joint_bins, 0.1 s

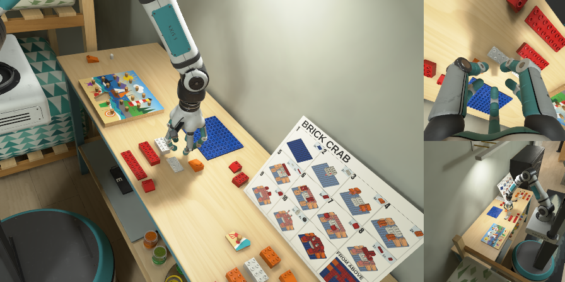R joints 21 39 113 1 29 -94, 510 -170 94, 0 1 -100, 32 95 1, 46, tips 0 -31 147, 29 -10 146, 18 25 146, -18 25 146, -29 -10 146. Torso joints 715. Base. Camera 68 -768 792, 51 55 -67, 81 -56 16

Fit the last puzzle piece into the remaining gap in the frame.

138 134 116 128 134 113 75 128 128 128 128 128 128 128 128 128 128 128 128 128 128 128 128 128 128 128
